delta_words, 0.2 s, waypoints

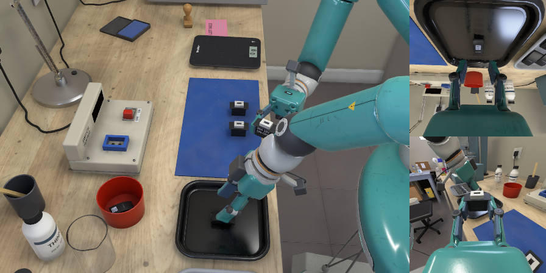R 131 595 601, -53 0 -85, -85 0 53, 38. L 40 654 452, -47 88 4, -7 1 -100, 46. Camera 721, 0 72 70, 100 0 0

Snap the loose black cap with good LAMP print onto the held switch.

R right 0 close 9 L down 12 ccw 1
